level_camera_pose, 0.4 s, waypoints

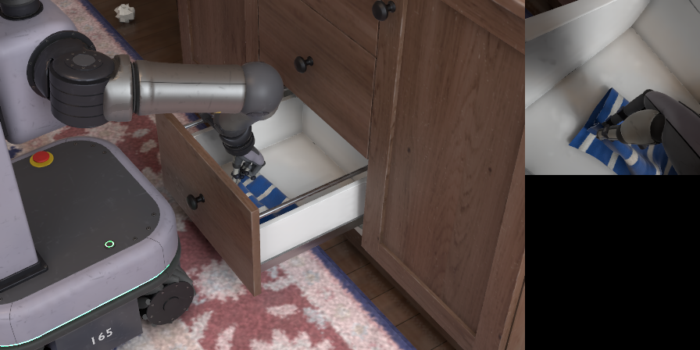R -76 1264 1410, -38 92 -10, 79 37 49, 0, tips 13 34 106, 15 45 106, 6 38 52, -9 36 46. Camera 1402, -1 66 75, 100 2 0
R481816602462592490579537549000t500500500i500500500m500500500r500500500

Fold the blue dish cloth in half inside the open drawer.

R476815602453587487574548547000t501519492i502479491r500499500
